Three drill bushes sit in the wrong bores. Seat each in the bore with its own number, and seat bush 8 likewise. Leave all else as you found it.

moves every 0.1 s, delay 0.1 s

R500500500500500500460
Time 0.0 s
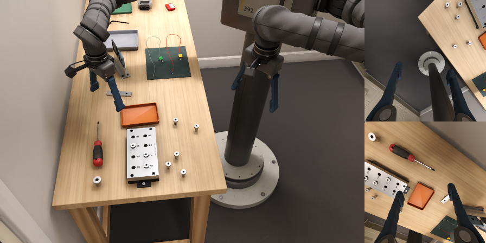C549 R438694440500600500426500567124e437642522 L556673420500600500426500567124e635609392

R502500497500502500460
R506500492500505500460
R515500482500510500500
R524500470500515500460
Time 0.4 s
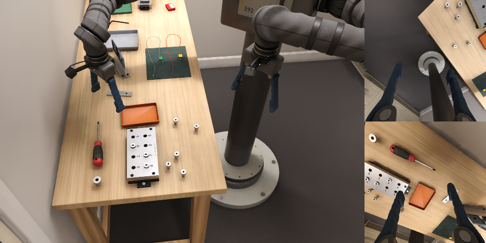C549 R439694438500600500428500570113e438642522 L556673420500600500426500567124e635609392

R532501460500518500460
R537502454500520500460
R540507451500521500460
R541513450500521500460
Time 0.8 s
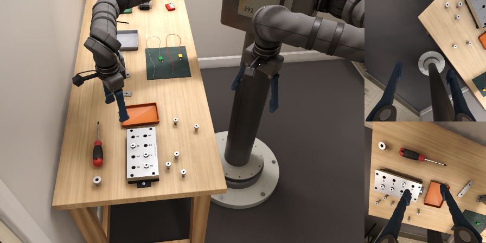C549 R449695426500600500444500583080e441641510 L556673420500600500426500567124e635609392

R541521450499521500460e527510451
R540526450499521501480e531513452
R538528453499521501500e532514456
R534526459499521501500
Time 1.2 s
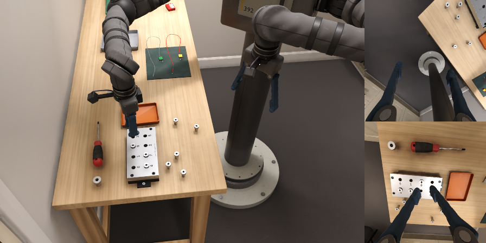C549 R463702409500600501466499594026e450643493 L556673420500600500426500567124e635609392

R526523468499518500500
R518519478499514500500
R510514487499509500500
R505510493
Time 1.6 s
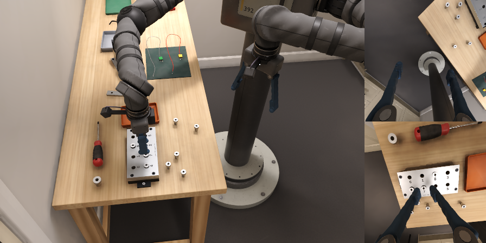C549 R471709399500600501485499599026e459646482 L556673420500600500426500567124e635609392

hold
R501503499
hold
hold
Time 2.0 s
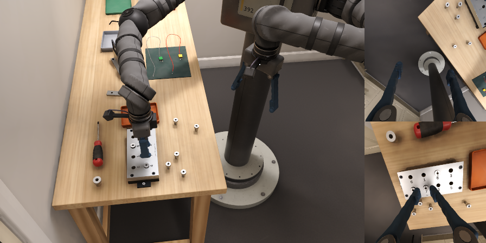C549 R472711398500600500488500599026e461647481 L556673420500600500426500567124e635609392

R500501500
R500504501
R500508501
R500512501
R500515501
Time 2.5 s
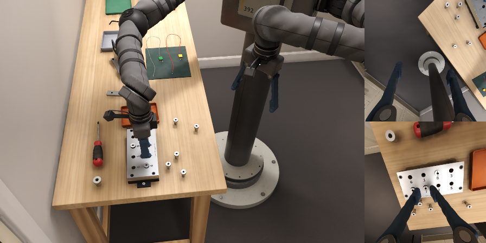C549 R472712398500600500488500599026e461648481 L556673420500600500426500567124e635609392

R501515500
R500513500
R500510500
R500507500
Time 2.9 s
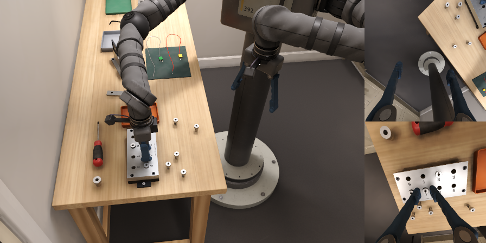C549 R472717398500600500488500599026e461650481 L556673420500600500426500567124e635609392

hold
hold
R500504500500500500490
R500504500500500500490
R500504500500500500490
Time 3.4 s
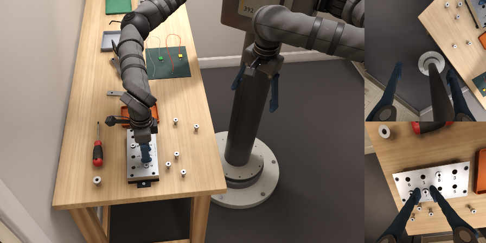C549 R472718398500600500488500599026e462651481 L556673421500600500426500567124e635609392

hold
R500503500500500500494
hold
R500503499500500500494
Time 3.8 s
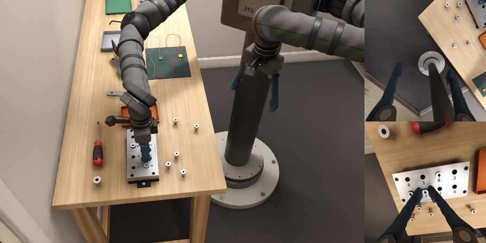C549 R472718399500600500487500599017e462651481 L556673421500600500426500567124e635609392

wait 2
R500499499
R500495499
R500486499
R500477499
R500474499
R500477499
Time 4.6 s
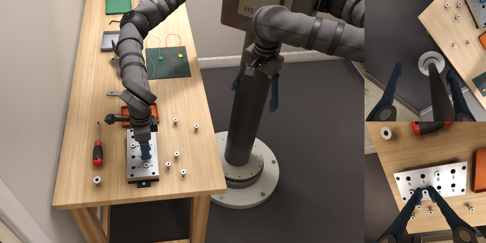C549 R472714399500600500487500599017e461649481 L556673420500600500426500567124e635609392

R500485500
hold
hold
hold
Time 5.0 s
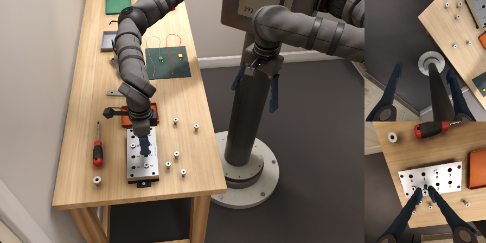C549 R472709398500600500487500599017e460646481 L556673420500600500426500567124e635609392

hold
R495500500
R489500499
R480502498
R474504498
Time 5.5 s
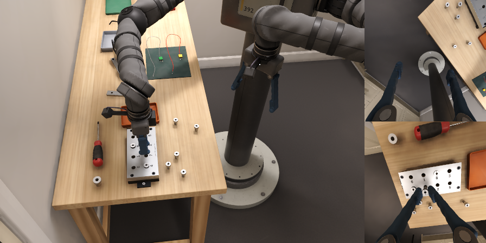C549 R471709398500600500488500599017e460646481 L556673420500600500426500567124e635609392

R475506498
R481507498
R489506499
hold
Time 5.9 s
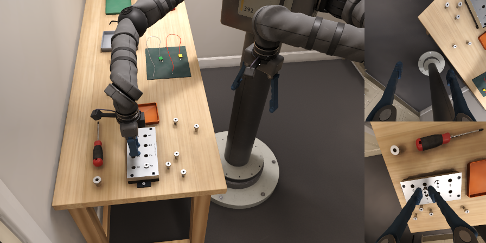C549 R463710398500600500488500599017e460646481 L556673420500600500426500567124e635609392

R498502500
hold
hold
hold
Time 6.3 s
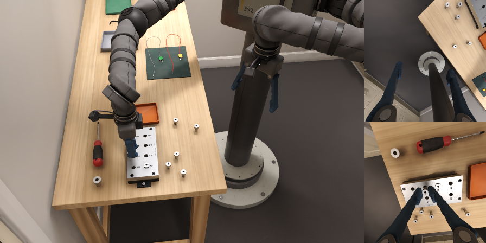C549 R462711397500600500488500599017e460646481 L556673420500600500426500567124e635609392

hold
R500502500
R500504500
R500505500
R500505500
R500506500
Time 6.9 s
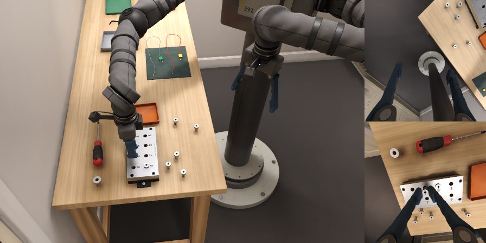C549 R462712397500600500487500599017e460647481 L556673420500600500426500567124e635609392

R500507500
R500508500
R500507500
R500507500
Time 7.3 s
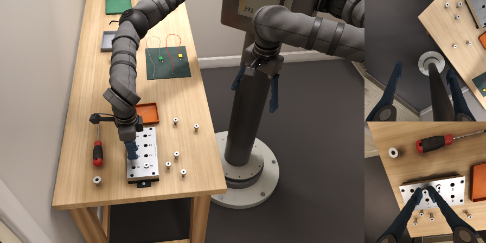C549 R462714397500600500488500599017e461648481 L556673420500600500426500567124e635609392

R500507501
R500508501
R500508501
hold
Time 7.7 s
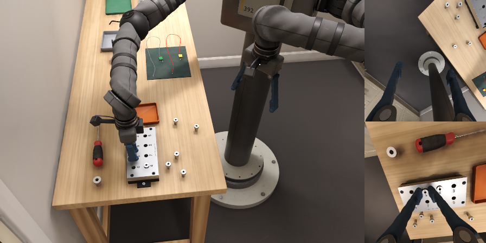C549 R462717397500600500487500599017e461649481 L556673420500600500426500567124e635609392

hold
hold
R500501500500500500510
R500500500
hold
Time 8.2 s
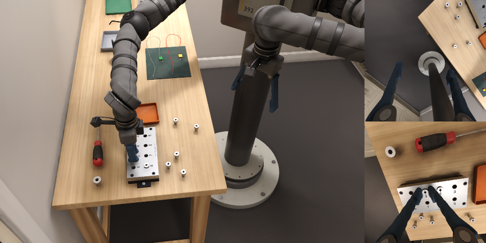C549 R462718397500600500487500599017e461650481 L556673420500600500426500567124e635609392

hold
hold
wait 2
R500498501
R500495501
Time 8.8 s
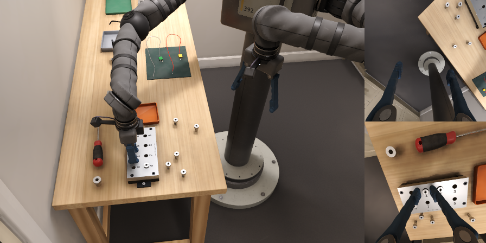C549 R462718397500600500487500599026e461650481 L556673420500600500426500567124e635609392

R502489499
R506486495
R516488486
R526494478
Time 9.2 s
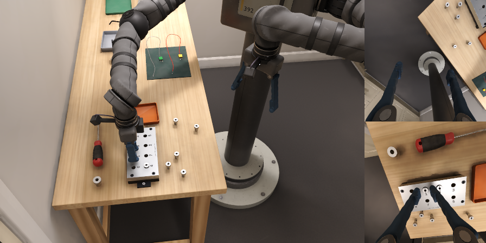C549 R462715397500600500488500599027e461648481 L556673420500600500426500567124e635609392

R529499476
R526502479
R517502486
R509502492
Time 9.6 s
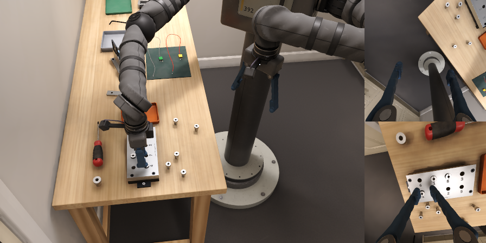C549 R471714390500600500487500599027e468647474 L556673420500600500426500567124e635609392

hold
R501501499
hold
hold
R500504500
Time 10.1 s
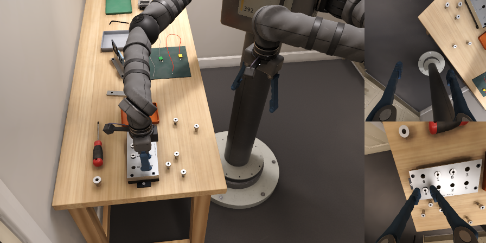C549 R473714388500600500487500599027e470647472 L556673420500600500426500567124e635609392

R500507500
R501509500
R500509500
R500507500
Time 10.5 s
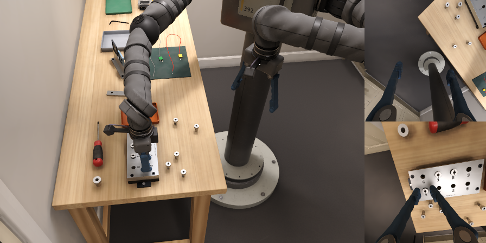C549 R473716388500600500488500599027e471648472 L556673420500600500426500567124e635609392

R500505500
R500503500
R500502500500500500486
hold
hold
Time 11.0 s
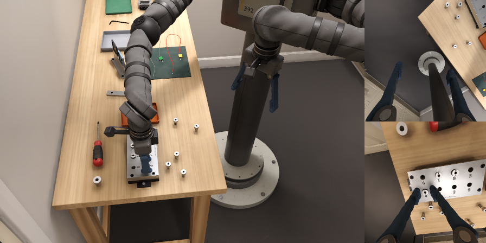C549 R473718388500600500487500599027e471649472 L556673420500600500426500567124e635609392

hold
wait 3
R500498500500500500495
R500494500
R500485500
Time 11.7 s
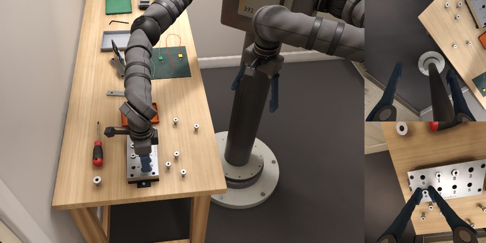C549 R473718388500600500488500599017e471649472 L556673420500600500426500567124e635609392

R500478500
R500476500
R500479500
R500486500
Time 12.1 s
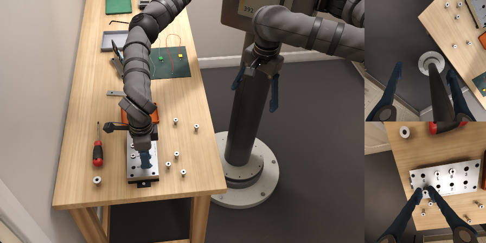C549 R473712388500600499488501599017e470646472 L556673420500600500426500567124e635609392

hold
hold
hold
hold
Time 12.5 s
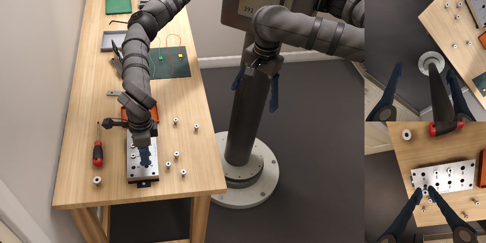C549 R473708388500600500487500599017e469644472 L556673420500600500426500567124e635609392

R499500505
R499501512
R497502521
R497504526
R498506525
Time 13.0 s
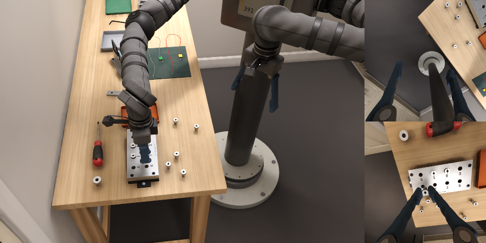C549 R473709391499600499488500599017e466645475 L556673420500600500426500567124e635609392

R499507520
R500506512
R499504505
hold
